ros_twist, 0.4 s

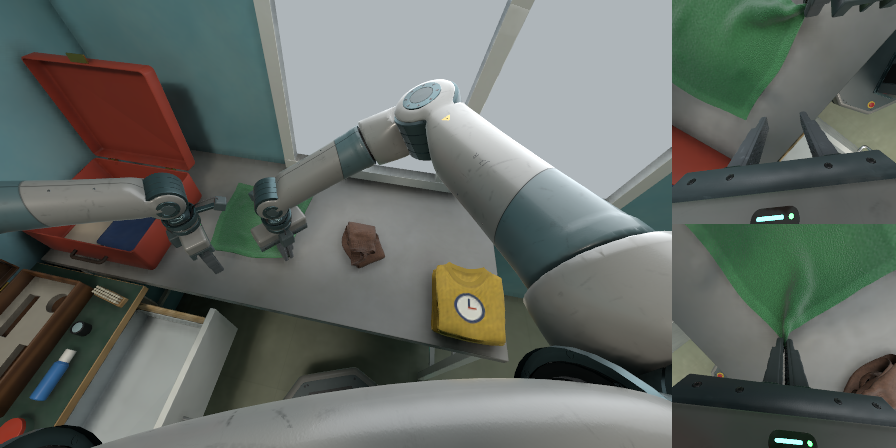R 524 77 231, 3 1 -100, 45 -89 0, 4. L 513 268 276, 0 0 -100, -90 -43 0, 58. Base. Head -8 55. Camera 128 -8 936, 56 -8 -82, -14 -99 0

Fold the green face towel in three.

right_twist: {linear: {x: -0.168, y: -0.067, z: 0.001}, angular: {x: -0.01, y: 0.04, z: -0.05}}
right_gripper: {position: 0.003}
left_twist: {linear: {x: -0.001, y: 0.001, z: -0.041}, angular: {x: 0.00, y: 0.01, z: 0.00}}
left_gripper: {position: 0.058}
cmd_vel: {linear: {x: 0.000, y: 0.000}, angular: {z: 0.000}}
head: {pan: 0.00, tilt: 0.00}
